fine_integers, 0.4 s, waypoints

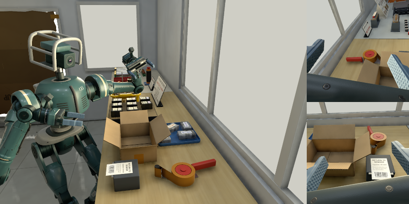R 395 -119 292, 59 77 -24, 80 -57 17, 110. L 381 305 427, 93 -33 -19, -38 -82 -42, 110. Base. Camera 1163 -539 690, -60 71 -36, 77 64 -1
39500,-11870,29213,-18651,-11275,-15877,11000,38114,30489,42709,-21893,9091,-19562,11000,0,0,0

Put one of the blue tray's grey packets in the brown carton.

39510,-11927,29199,-18647,-11267,-15876,11000,38473,31203,41362,-22084,9757,-19243,7500,2,103,-10
